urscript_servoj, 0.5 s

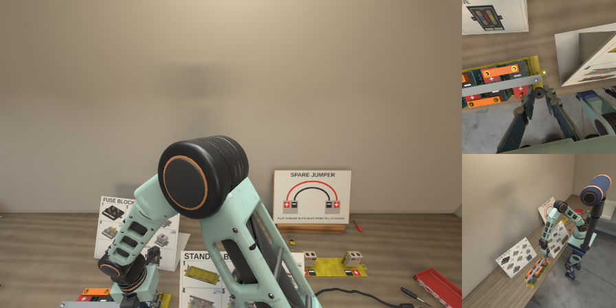R joints -44 34 23 114 -21 36 -103, 232 391 142, 0 -1 -100, 7 -100 1, 24. Torso joints 450. Base. Camera 12 135 798, 90 0 -44, 0 -100 0
servoj([-0.7666, 0.5910, 0.3974, 1.9960, -0.3749, 0.6313, -1.8049])
rq_move(210)
set_torso([0.450])
set_base([0.000, 0.000, 0.0000])

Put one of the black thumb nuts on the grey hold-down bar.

servoj([-0.7457, 0.6076, 0.3962, 1.9706, -0.3789, 0.6404, -1.8288])
rq_move(232)
